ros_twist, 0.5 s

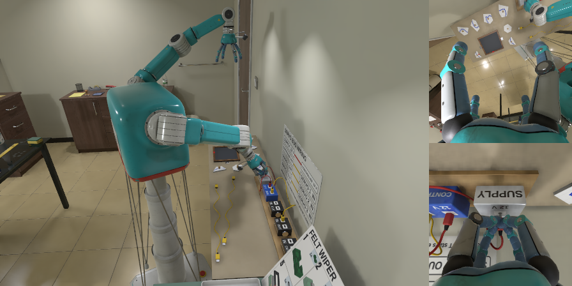R 575 -80 74, 53 -23 -81, 81 41 42, 7, tips 0 -7 118, 1 0 115, 0 14 122, -14 0 122. L 530 217 652, 0 0 -100, 0 -100 0, 126, tips 0 73 123, 73 0 123, 0 -73 123, -73 0 123. Base. Camera -162 -1034 868, 38 81 -45, 90 -44 -4

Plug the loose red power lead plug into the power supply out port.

right_twist: {linear: {x: 0.000, y: -0.001, z: -0.030}, angular: {x: 0.00, y: -0.01, z: 0.00}}
right_gripper: {position: 0.000}
right_thumb: {thumb_x: 0.000, thumb_y: 0.000, thumb_z: 0.000}
right_index: {index_x: 0.000, index_y: 0.000, index_z: 0.000}
right_middle: {middle_x: 0.000, middle_y: 0.000, middle_z: 0.000}
right_ring: {ring_x: 0.000, ring_y: 0.000, ring_z: 0.000}
left_twist: {linear: {x: 0.000, y: 0.000, z: -0.001}, angular: {x: 0.00, y: 0.00, z: 0.00}}
left_gripper: {position: 0.126}
left_thumb: {thumb_x: 0.000, thumb_y: 0.000, thumb_z: 0.000}
left_index: {index_x: 0.000, index_y: 0.000, index_z: 0.000}
left_middle: {middle_x: 0.000, middle_y: 0.000, middle_z: 0.000}
left_ring: {ring_x: 0.000, ring_y: 0.000, ring_z: 0.000}
cmd_vel: {linear: {x: 0.000, y: 0.000}, angular: {z: 0.000}}
